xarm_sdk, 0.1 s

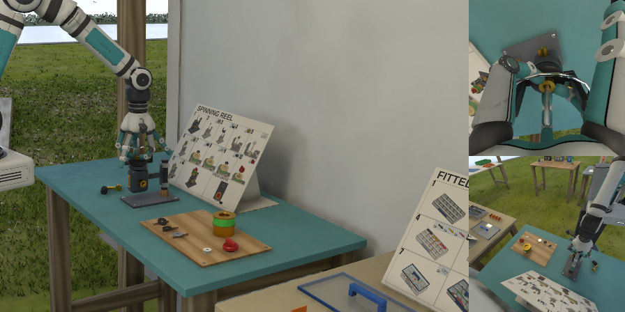R 496 -147 137, 0 0 -100, -10 99 0, 22, tips 0 -19 132, 104 -34 137, 11 16 132, -11 16 132, -105 -34 136. Camera -685 -1595 655, 72 64 -26, 67 -74 4
arm.set_servo_cartesian([495.9, -146.6, 136.8, -179.9, 0.1, -174.2])
arm.set_gripper_position(121)
arm.move_thumb(0.0, -19.1, 131.8)
arm.move_index(103.9, -34.0, 136.7)
arm.move_middle(11.3, 15.8, 132.3)
arm.move_ring(-11.1, 15.6, 131.6)
arm.move_little(-104.8, -33.8, 136.3)

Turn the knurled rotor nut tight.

arm.set_servo_cartesian([495.8, -146.5, 136.5, -179.8, 0.0, -176.9])
arm.set_gripper_position(103)
arm.move_thumb(0.0, -18.1, 131.4)
arm.move_index(99.7, -32.5, 139.7)
arm.move_middle(10.2, 13.8, 131.7)
arm.move_ring(-10.0, 13.6, 130.5)
arm.move_little(-101.7, -33.3, 137.9)
